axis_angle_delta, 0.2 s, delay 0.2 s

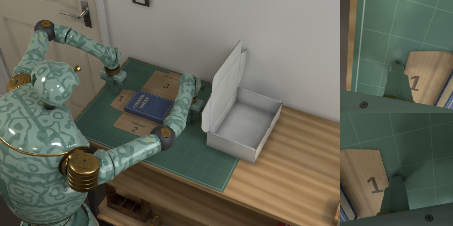R 658 -76 835, -1 0 -100, 48 -88 -1, 0. L 501 269 834, 0 0 -100, 47 -88 0, 0. Base. Camera -150 -1126 2269, 39 57 -72, 81 -58 -2

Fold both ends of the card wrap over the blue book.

right position: 0.0 0.1 -0.4; rotation: -0.16 -0.99 -0.03 0.2
left position: 0.0 -0.1 -0.4
base: 0.0 0.0 0.0
